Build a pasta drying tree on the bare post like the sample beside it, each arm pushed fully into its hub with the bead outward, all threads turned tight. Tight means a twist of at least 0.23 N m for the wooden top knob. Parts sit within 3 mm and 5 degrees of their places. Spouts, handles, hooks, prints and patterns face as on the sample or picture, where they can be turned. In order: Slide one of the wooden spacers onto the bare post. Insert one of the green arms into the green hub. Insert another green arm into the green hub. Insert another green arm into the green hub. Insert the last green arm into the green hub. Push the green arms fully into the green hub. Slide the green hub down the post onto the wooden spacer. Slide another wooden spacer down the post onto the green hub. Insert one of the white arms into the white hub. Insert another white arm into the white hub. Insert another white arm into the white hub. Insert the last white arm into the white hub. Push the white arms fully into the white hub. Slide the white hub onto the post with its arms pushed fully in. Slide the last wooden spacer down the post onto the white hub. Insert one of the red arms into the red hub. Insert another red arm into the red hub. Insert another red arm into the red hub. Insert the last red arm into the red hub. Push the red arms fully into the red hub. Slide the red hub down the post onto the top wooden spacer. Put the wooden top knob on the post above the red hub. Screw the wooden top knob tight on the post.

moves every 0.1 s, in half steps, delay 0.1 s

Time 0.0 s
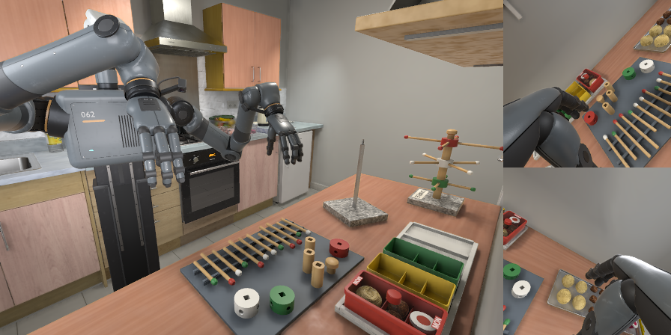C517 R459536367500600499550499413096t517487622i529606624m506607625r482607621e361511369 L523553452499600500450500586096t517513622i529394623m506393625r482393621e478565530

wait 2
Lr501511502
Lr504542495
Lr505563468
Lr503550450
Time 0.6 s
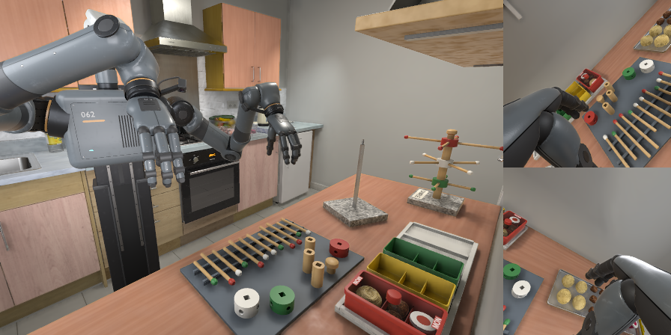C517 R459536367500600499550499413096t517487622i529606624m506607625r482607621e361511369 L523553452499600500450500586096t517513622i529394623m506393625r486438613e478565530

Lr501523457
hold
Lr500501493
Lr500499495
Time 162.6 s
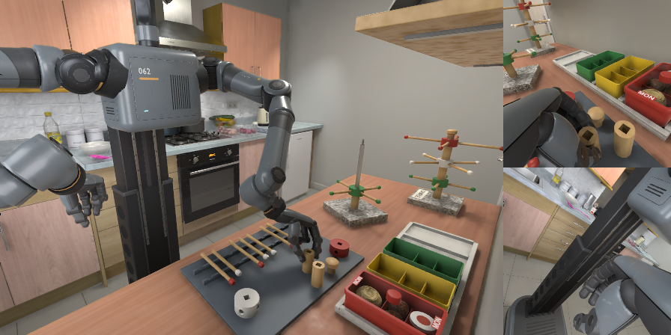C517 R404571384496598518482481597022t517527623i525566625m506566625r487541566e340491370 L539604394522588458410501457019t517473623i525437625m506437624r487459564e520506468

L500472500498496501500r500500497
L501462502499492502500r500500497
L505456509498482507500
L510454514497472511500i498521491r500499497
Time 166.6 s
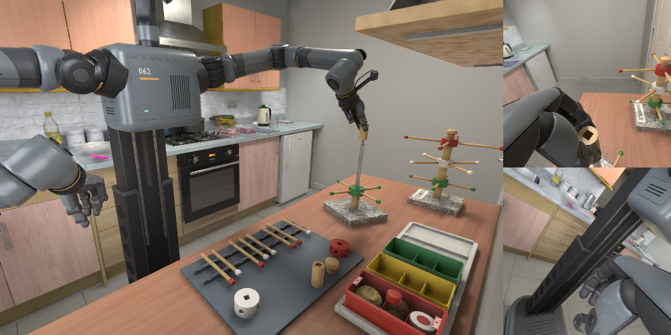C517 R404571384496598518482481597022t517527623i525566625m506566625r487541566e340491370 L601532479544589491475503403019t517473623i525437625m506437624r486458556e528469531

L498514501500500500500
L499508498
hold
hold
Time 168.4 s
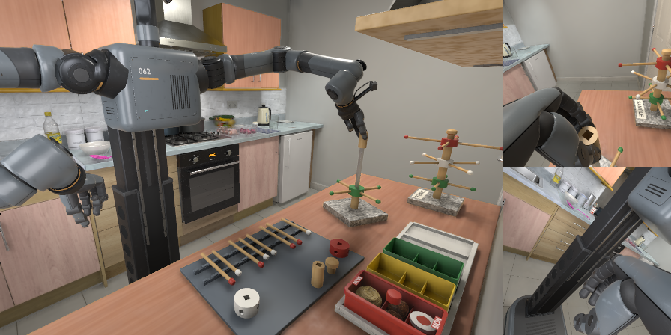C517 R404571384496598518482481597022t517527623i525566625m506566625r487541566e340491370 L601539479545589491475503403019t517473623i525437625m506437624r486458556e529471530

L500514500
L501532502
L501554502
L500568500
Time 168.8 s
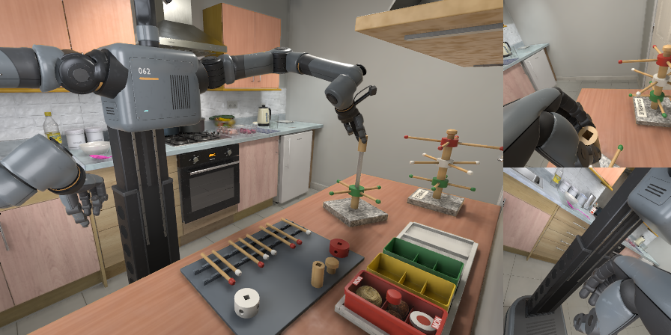C517 R404571384496598518482481597022t517527623i525566625m506566625r487541566e340491370 L601545479545589491475503403019t517473623i525437625m506437625r486458556e530474528

L500574500
L500576500
L501576502
L499574502
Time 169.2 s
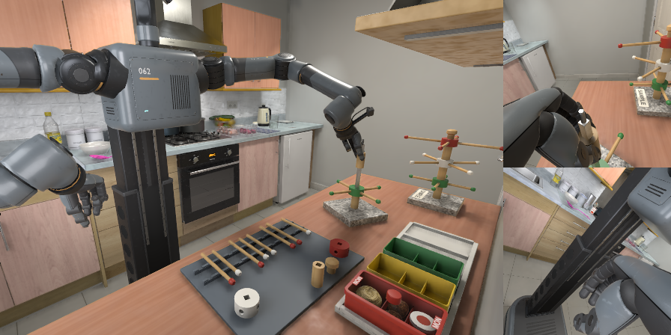C517 R404571384496598518482481597022t517527623i525566625m506566625r487541566e340491370 L601562479545589491475503403019t517473623i525437625m506437624r486458556e532480524

L500574500
L500568500
L500554500
L499536502
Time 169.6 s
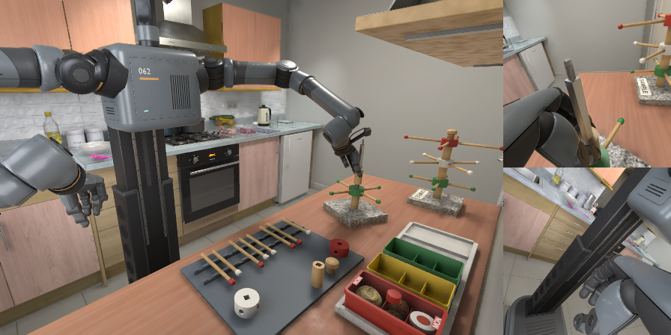C517 R404571384496598518482481597022t517527623i525566625m506566625r487541566e340491370 L601576479545589491475503403019t517473623i525437625m506437624r486458556e533487520

L499518502
L500508500
L500508500501500502500
hold
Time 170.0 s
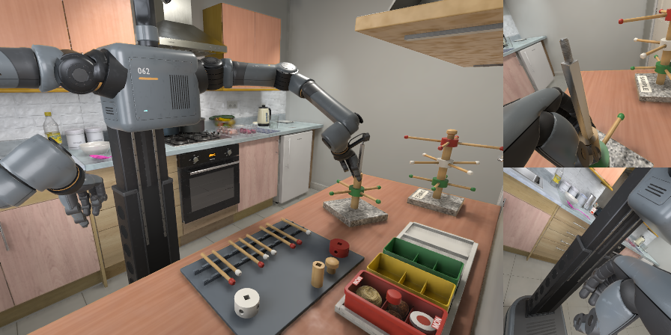C517 R404571384496598518482481597022t517527623i525566625m506566625r487541566e340491370 L601578479545589491475503403019t517473623i525437625m506437624r486458556e533489519

hold
L500506500t502479494i499511497m500511496
L500504500t500501500i500501500m500501500
Li500499500m500499500
L500504500t500501500i500499500m500498500
L498498501t500501500i500498500m500498500
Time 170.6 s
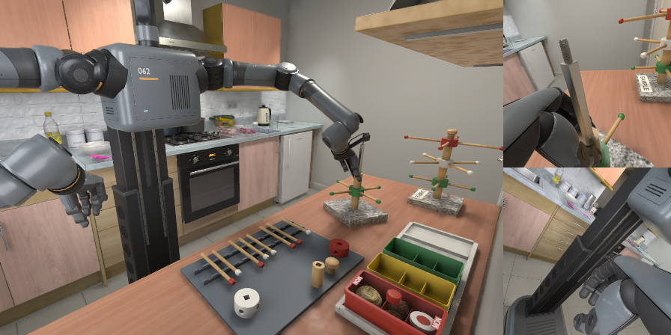C517 R404571384496598518482481597022t517527623i525566625m506566625r487541566e340491370 L601578479545589491475503403023t517476624i525436625m506436625r486458556e533489519

L494490502t500501500i500497500m500497500
L490478503t500506500i501491500m500492500r500501504
L484468503t500511500i501487500m500487500r500502506
L480464504t500514500i502484500m500484500r500502507
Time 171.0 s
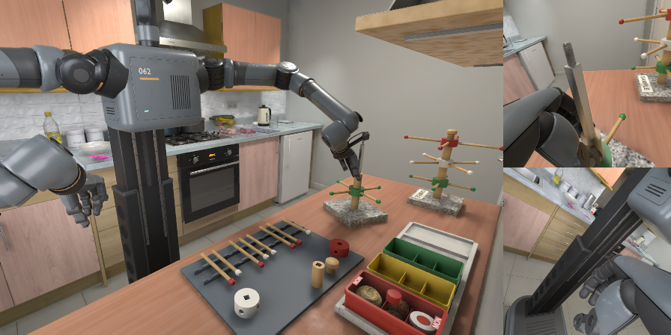C517 R404571384496598518482481597022t517527623i525566625m506566625r487541566e340491370 L600576479544589491475503403029t517478624i525432625m506432625r487458557e533487521

L478462504500498500500t500516500i502484500m500483500r500501505
L477454507500496500500t500516500i502483500m500483500r500500504
L477450509500496500500t500513500i501487500m500486500
L495448504i501492499
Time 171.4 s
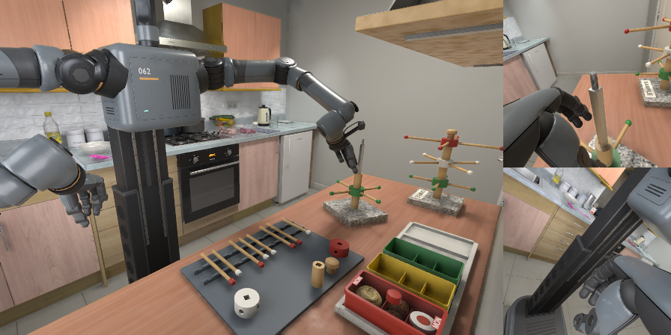C517 R404571384496598518482481597022t517527623i525566625m506566625r487541566e340491370 L595566480545589492477503403074t517499624i528408625m506408625r487460565e531480527

L514452498r500500501
L519468494500502500500
L513484494500504500500
hold
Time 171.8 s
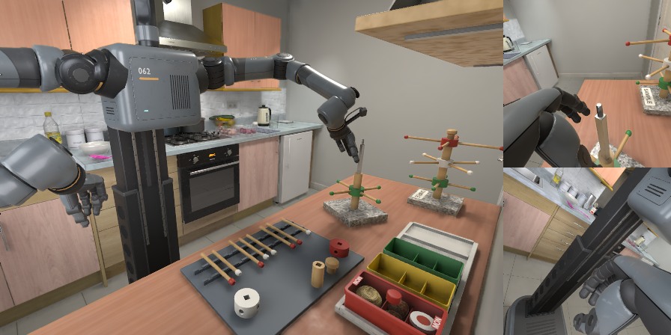C517 R404571384496598518482481597022t517527623i525566625m506566625r487541566e340491370 L596557480545589492476503403085t517504624i528403625m506403625r487460567e531478528

L502498499
hold
hold
hold
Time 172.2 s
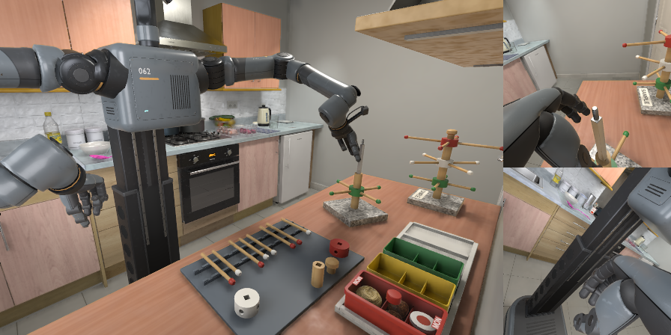C517 R404571384496598518482481597022t517527623i525566625m506566625r487541566e340491370 L597557480544589491475503403085t517504624i528403624m506403625r487460567e531478528

L496506495499500502500
L486514479493502504500
L473526458484504509500
L456538436473506514500
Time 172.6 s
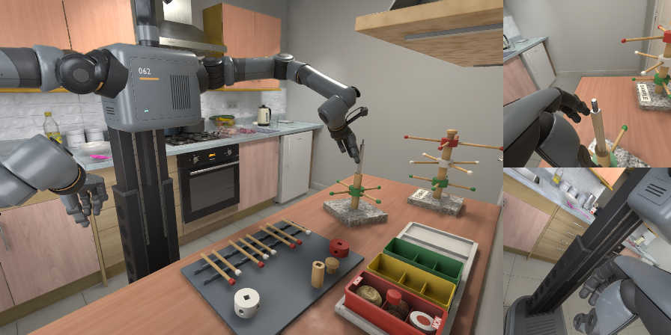C517 R404571384496598518482481597022t517527623i525566625m506566625r487541566e340491370 L595559477542590487474499403085t517504624i528403624m506403625r487460567e531478528

L436546414464504519500e504510491
L415550393455502525500e506514484
L393550375447500532500e506522484
L370544361441496540500e505526482
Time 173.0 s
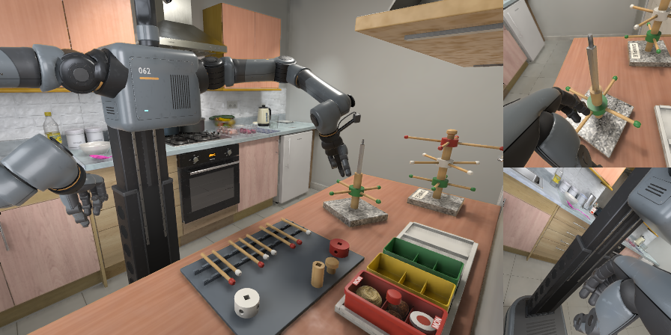C517 R404571384496598518482481597022t517527623i525566625m506566625r487541566e340491370 L579569455528588461475467409085t517504624i528402624m506402625r487460567e532481525

L350528350435492548500e505532482
L337506345431484555500e503542482
L326482344430474566500e502544485
L325454349430464576500e501544481
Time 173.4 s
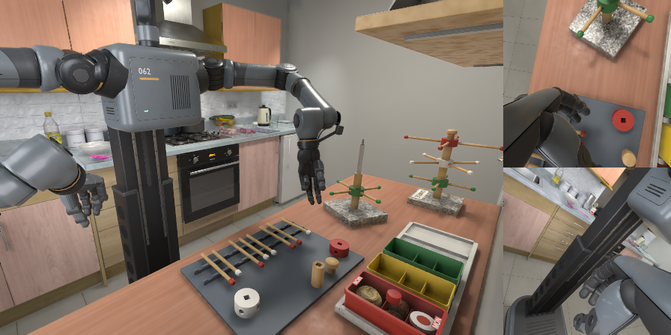C517 R404571384496598518482481597022t517527623i525566625m506566625r487541566e340491370 L546573421506565424503424435085t517504624i528402624m506402625r487460567e533489520

L336428358435456583500e498550480
L356406371441448592500e495556483
L382394388450440600500e491562484
L415390408458434606500e488562487
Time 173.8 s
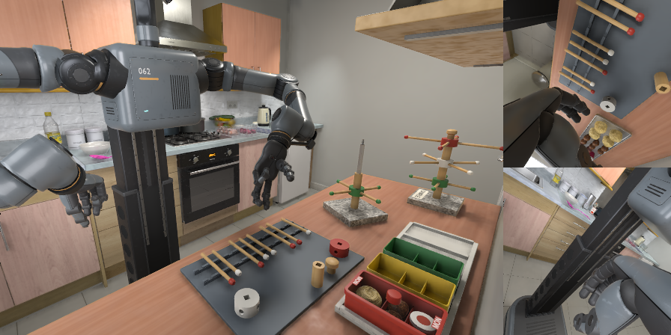C517 R404571384496598518482481597022t517527623i525566625m506566625r487541566e340491370 L513556391509528404568428486085t517504624i528402624m506402625r487460567e533499515

L447398426470432611500e484566488
L477418442481432614500e478574490
L497446459492432615500e474574491
L505474476502434616500
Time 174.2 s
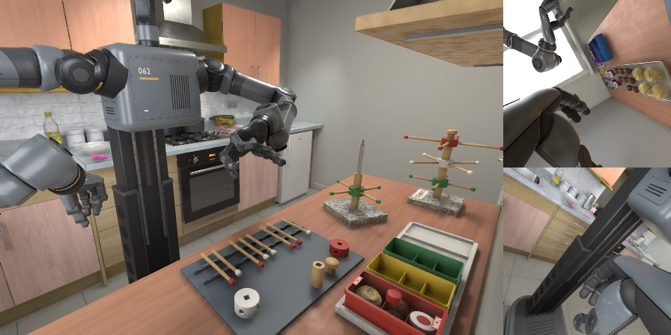C517 R404571384496598518482481597022t517527623i525566625m506566625r487541566e340491370 L504536375539533414589511544085t517504624i528402624m506402625r487460567e529514511

L505506490514436613500e469568492
L501528502520440607500e467564493
L489548513527448600500e467558495
L478556523533454592500e467554495
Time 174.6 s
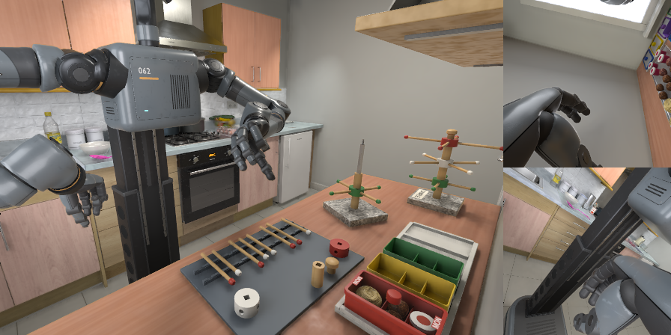C517 R404571384496598518482481597022t517527623i525566625m506566625r487541566e340491370 L503542375528574439532553578085t517504624i528402624m506402625r487460567e523527509

L463558530537460583500e467548495
L450558535538468574500e467542495
L444550537538474566500e470536496
L442542538535480556500e474530497
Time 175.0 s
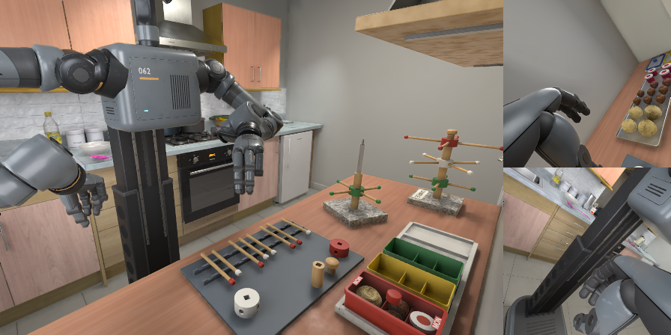C517 R404571384496598518482481597022t517527623i525566625m506566625r487541566e340491370 L494554382496593462487537592085t517504624i528402624m506402625r487460567e517534509

L446532536532486545500e479524498
L451524533527490536500e482520497
L462516528523494529500e487514498
L471510521516496520500e491510498
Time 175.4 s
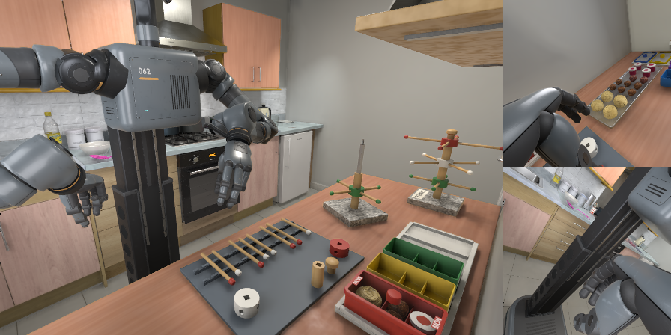C517 R404571384496598518482481597022t517527623i525566625m506566625r487541566e340491370 L481561391466592483469506595085t517504624i528402624m506402625r487460567e512541508

L483506513510498512500e493506498
hold
hold
hold
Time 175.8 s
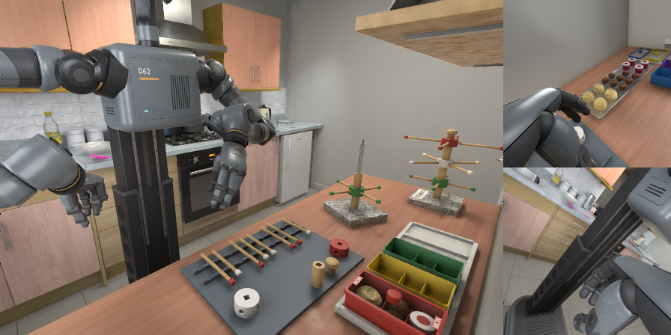C517 R404571384496598518482481597022t517527623i525566625m506566625r487541566e340491370 L478562393461591487468500595085t517504624i528402624m506402625r487460567e511541508

hold
L503504495
L507512488
L519530472502500501500
L531546458
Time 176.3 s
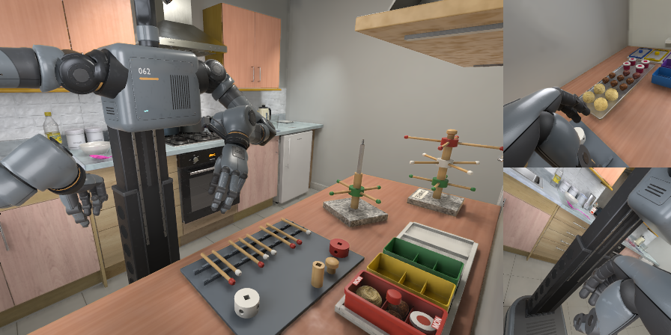C517 R404571384496598518482481597022t517527623i525566625m506566625r487541566e340491370 L480565390461591487468499595085t517504624i528402624m506402625r487460567e511542506

L542558444
L547566439
L548568436498500501500
L549570438
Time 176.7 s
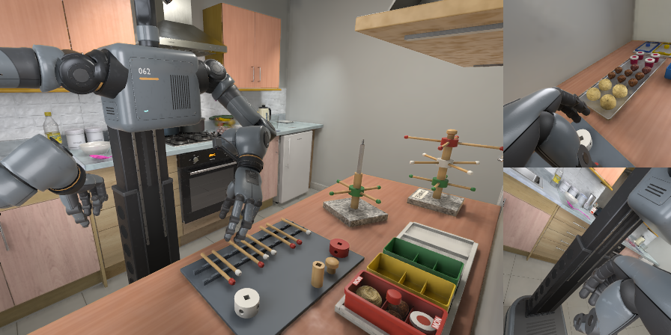C517 R404571384496598518482481597022t517527623i525566625m506566625r487541566e340491370 L490579377460591488468499595085t517504624i528402624m506402625r487460567e510541497

L550574442
L548576444
L539574455
L528568469499498496500
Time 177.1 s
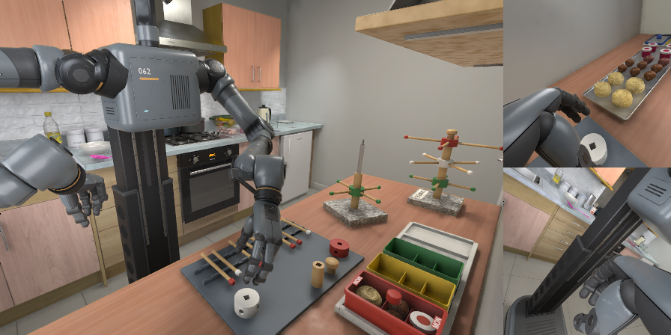C517 R404571384496598518482481597022t517527623i525566625m506566625r487541566e340491370 L500595366460591488468499595085t517504624i528402624m506402625r487460567e507540484

L516548483
L505526494
L500510500
L501504502
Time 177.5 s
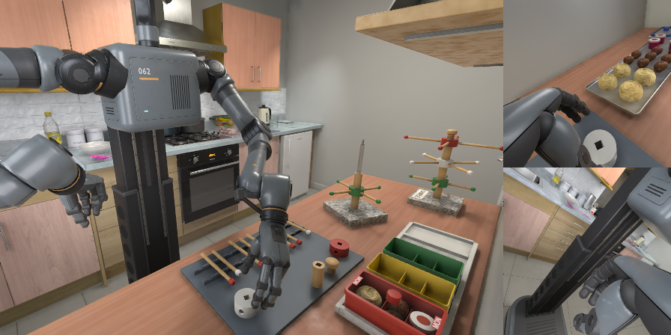C517 R404571384496598518482481597022t517527623i525566625m506566625r487541566e340491370 L502602364462591487468500595085t517504624i528402624m506402625r487460567e504540481

hold
hold
L498504499t500498500i500504500m500502500
L496510499t500496500i499506500m500504500
L493518498t500496500i499506500m500504500
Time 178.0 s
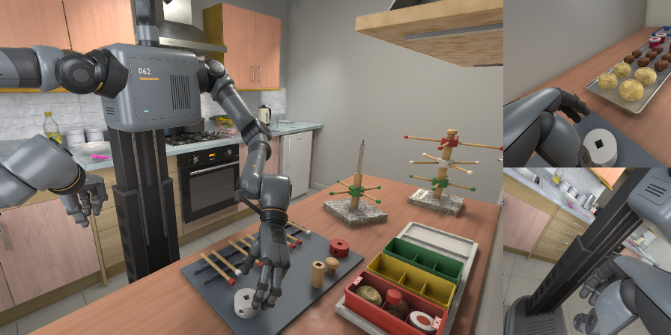C517 R404571384496598518482481597022t517527623i525566625m506566625r487541566e340491370 L502602363462591487467500595084t517504624i528404624m506403625r487460567e504540481

L493526498t500496500i499506500m500504500
L491530496t500496500i499506500m500505500
L491528496t500496500i499506500
L493520496t500496500i499506500m500505500
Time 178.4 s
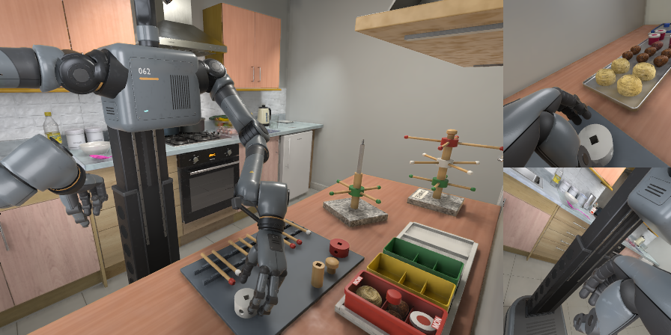C517 R404571384496598518482481597022t517527623i525566625m506566625r487541566e340491370 L500607363462591487468500595071t517498624i527412624m506408625r487460567e502541479

L495512497t500496500i499506500m500505500
L498506501t500496500i499505500m500505500
Lt500496500i500505500m500505500
Lt500496500i500505500m500505500
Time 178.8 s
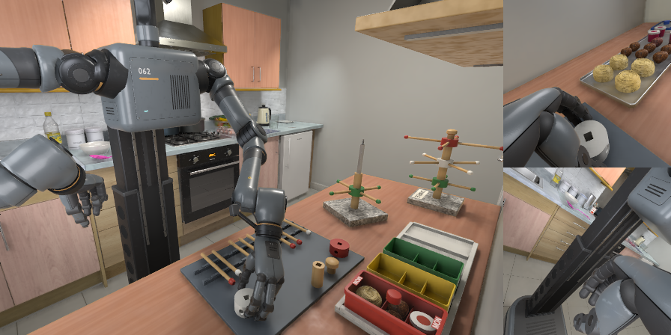C517 R404571384496598518482481597022t517527623i525566625m506566625r487541566e340491370 L499610362462592487468500595060t517493624i527419624m506414625r487460567e500542478

Lt500496500i500505500m500505500
Lt500496500i500505500m500505500
Lt500501500i500499500m500506500
Li500499500m500506500
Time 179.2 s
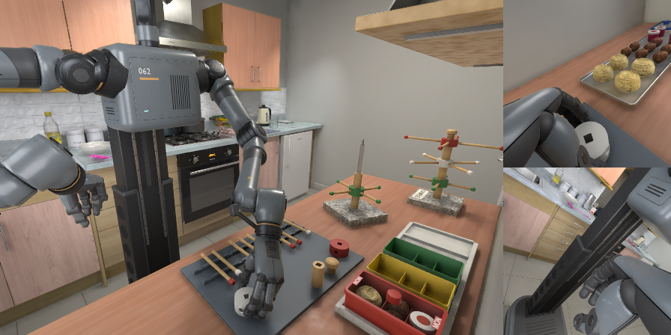C517 R404571384496598518482481597022t517527623i525566625m506566625r487541566e340491370 L499610362462592487467500595051t517490624i526424625m506421625r487460567e500542478

Lm500506500
L500500500t500490500i500504500m500504499
Lt501473496i499512498m500510496r500500497
Lt503459490i499519496m500516494
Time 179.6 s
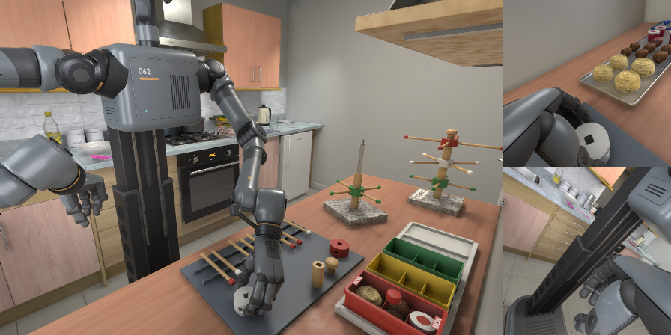C517 R404571384496598518482481597022t517527623i525566625m506566625r487541566e340491370 L499610362462592487467500595050t517492624i526424625m506426625r487460567e500542478

Lt503458488i498520495m500519492r500500497
Lt504457487i498523494m500523492r500500497
Lt504458488r500500497
Lr500500497
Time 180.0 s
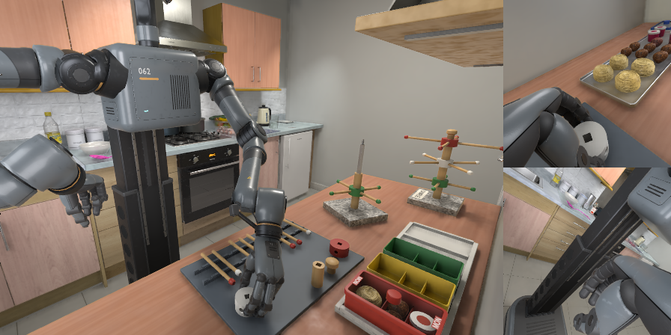C517 R404571384496598518482481597022t517527623i525566625m506566625r487541566e340491370 L499611362462592487467500595046t516487624i526425625m506425625r487460562e500542478

L500498500t505458487r500500497
L500492500
L500484500498500501500t506458487r500499498
R502500501501504502500 L501472502497498505500
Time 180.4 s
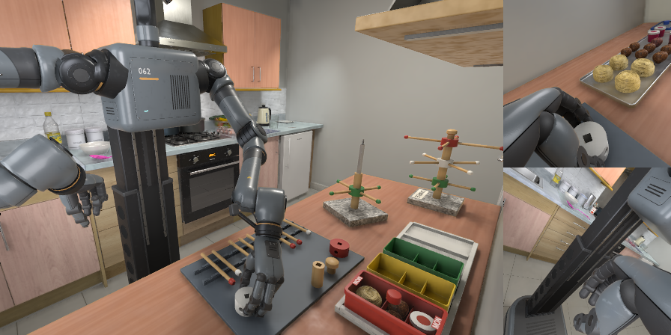C517 R404571384496598518482481597022t517527623i525566625m506566625r487541566e340491370 L499609362462591487468500595045t516487624i526425625m506425625r487460559e500542478

R507502502503508503500 L502458506496494509500e518496520
R523506506506516505500 L503448510492490517500r500499498
R543510511506522507500 L505442517488484524500
R563516515504526507500 L507438525486480529500
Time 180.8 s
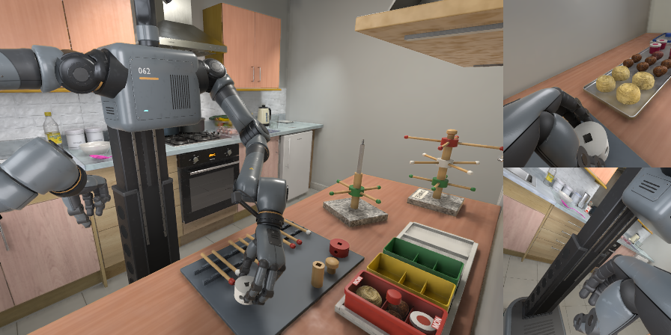C517 R406572385495598521489479597022t517527623i525566625m506566625r487541566e340494370 L499601363456588482463501593045t516487624i526425625m506425625r487458558e503542483

R576522518502526506500 L507434531483480528500
R585524519501524504500 L505432538481482526500
R587524519501524502500 L505430544479482527500
R584524517501524502500 L502430549478482525500
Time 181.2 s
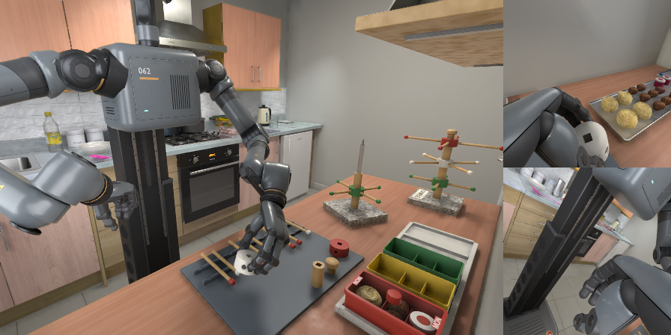C517 R422576388495597524508476597022t517527623i525566625m506566625r487541566e346509368 L499587369444575464450503586045t516487624i526425625m506425625r487458556e503546497

R584526517499522502500 L501432554478482523500
R584528515498522501500 L500434556476482524500
R584528515498522499500 L501436560474484524500
R583530513498524499500 L497438561473484522500
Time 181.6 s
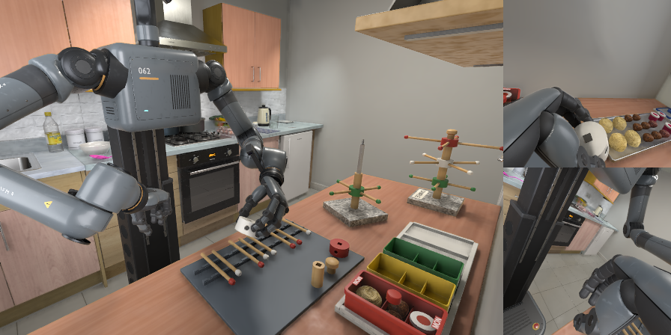C517 R441582392497597525525477594022t517527623i525566625m506566625r487541566e357521367 L500571379438556445437507578045t516487623i526425625m506425625r487458556e497551514

R583530513498524499500 L497442563473484522500
R583532513496524499500 L496446564473484520500
R582534512495526497500 L495452562471486521500
R578538511495528497500 L493456562471486521500
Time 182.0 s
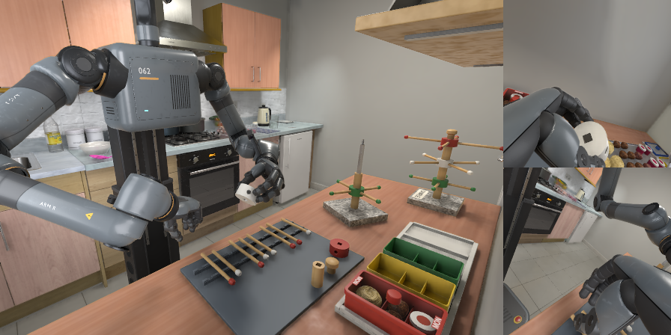C517 R461589396501597523543479588022t517527623i525566625m506566625r487541566e370532368 L499556394439530426426511566045t516487623i526425625m506425625r487458556e484554533

R574542510495530497500e533536520 L492458560470488519500
R564542506494532495500 L492462559470488519500
R554540505492532494500 L491468557468488520500
R537540504492530494500 L491472555468490520500
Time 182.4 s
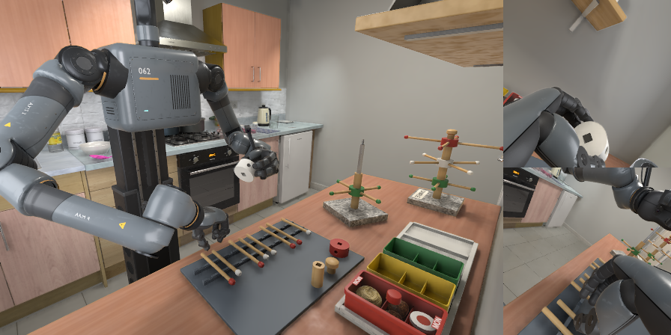C517 R477598398508598519561480577022t517527623i525566625m506566625r487541566e377538372 L498547407445504417418513555045t516487623i526425625m506425625r487458556e478549547

R523538502494528495500 L492474552468490520500
R510528499496522495500 L492478550468490520500t506458487r500499500e518466534
R502516499497514497500 L491480546468490518500
R498508499 L489484543468492518500
